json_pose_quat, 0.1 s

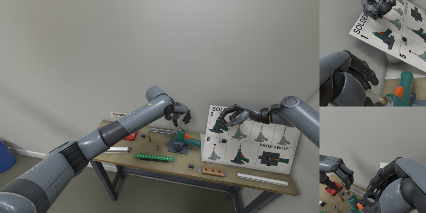R 624 -185 264, -30 76 -58, 93 36 0, 23, tips 17 28 124, 25 67 125, 6 66 124, -14 43 56. L 643 1 201, 5 -8 -100, -58 81 -10, 31, tips 17 -23 123, 26 -70 125, 6 -70 125, -13 -40 67. Base. Camera 135 15 709, 76 14 -63, 18 -98 0
{"right": {"position": [0.624, -0.185, 0.264], "rotation": [0.377, -0.503, -0.734, -0.257], "gripper": 0.023, "thumb": [0.017, 0.028, 0.124], "index": [0.025, 0.067, 0.125], "middle": [0.006, 0.066, 0.124], "ring": [-0.014, 0.043, 0.056]}, "left": {"position": [0.643, 0.001, 0.201], "rotation": [0.013, -0.308, 0.950, -0.047], "gripper": 0.031, "thumb": [0.017, -0.023, 0.123], "index": [0.026, -0.070, 0.125], "middle": [0.006, -0.070, 0.125], "ring": [-0.013, -0.040, 0.067]}, "base": [0.000, 0.000, 0.000]}

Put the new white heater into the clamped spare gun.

{"right": {"position": [0.623, -0.185, 0.264], "gripper": 0.008, "thumb": [0.017, 0.042, 0.120], "index": [0.025, 0.059, 0.122], "middle": [0.006, 0.059, 0.121], "ring": [-0.013, 0.043, 0.056]}, "left": {"position": [0.643, 0.002, 0.210], "index": [0.025, -0.070, 0.125], "middle": [0.006, -0.071, 0.125]}}
